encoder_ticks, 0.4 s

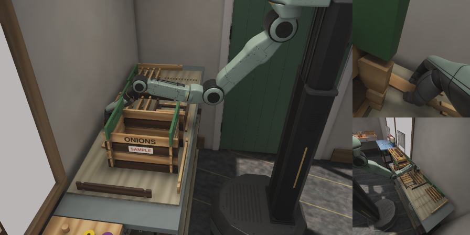R joints -6 33 71 4 -65 15, 799 125 32, 2 23 -97, 100 -8 0, 17, tips 20 29 149, 20 78 150, 8 53 78, -13 45 71. Torso joints 650. Base. Camera 346 1273 948, 10 -81 -58, -99 -12 -1
1979,2425,2854,2098,1304,2218,17,20,29,149,20,78,150,8,53,78,-13,45,71,650,0,0,2048

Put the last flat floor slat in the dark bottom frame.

1975,2432,2849,2053,1290,2195,2,21,52,143,23,58,144,8,53,77,-13,45,71,650,0,0,2048
